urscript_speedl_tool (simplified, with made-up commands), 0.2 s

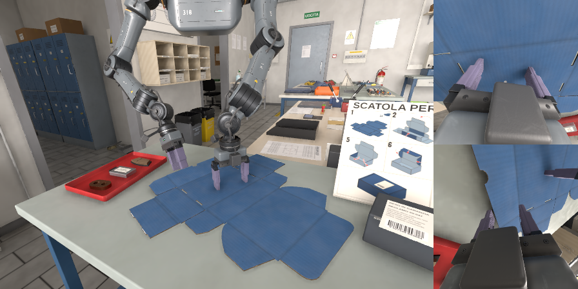R -149 332 685, 28 90 -33, 58 -43 -69, 56. L 34 361 613, 1 100 1, -92 1 -38, 93. Base. Camera 377, -1 35 94, 100 4 0

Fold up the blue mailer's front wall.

right: speedl(in_tool([-0.101, -0.023, 0.041, -0.28, 0.00, 0.02]), a=5)
right: rq_move(103)
left: speedl(in_tool([-0.008, 0.000, 0.013, 0.00, 0.00, 0.00]), a=5)
left: rq_move(0)
set_base([0.000, 0.000, 0.00])
